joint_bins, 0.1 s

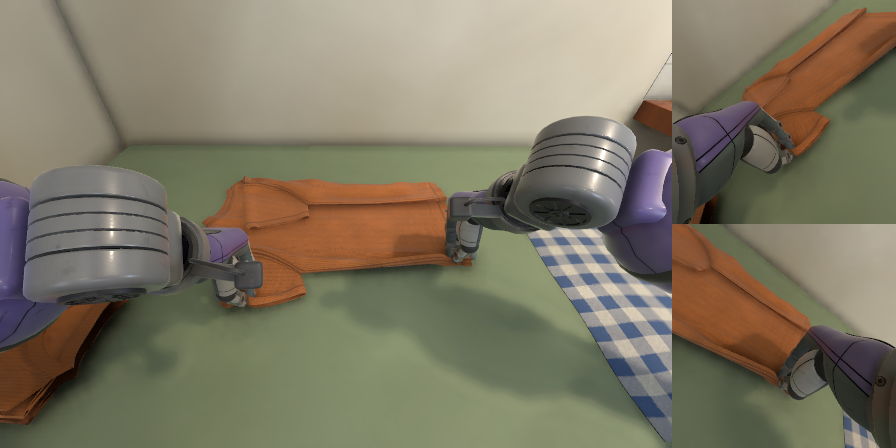R joints 110 56 -69 124 52 -85 64, 539 -176 815, 0 0 -100, 100 -1 0, 0, tips 12 44 121, 17 54 125, 3 54 124, -12 49 122. L joints 111 51 -71 139 51 -96 80, 461 124 816, 0 0 -100, -100 1 0, 0, tips 17 -45 122, 26 -57 125, 5 -55 124, -12 -52 121. Torso joints 240. Base. Head 0 39. Camera 219 0 1132, 78 0 -63, 0 -100 0

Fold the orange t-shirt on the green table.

129 127 129 126 132 127 126 0 128 128 128 128 128 128 128 128 128 128 128 128 130 128 130 127 132 126 127 0 128 128 128 128 128 128 128 128 128 128 128 128 128 128 128 128 128 128
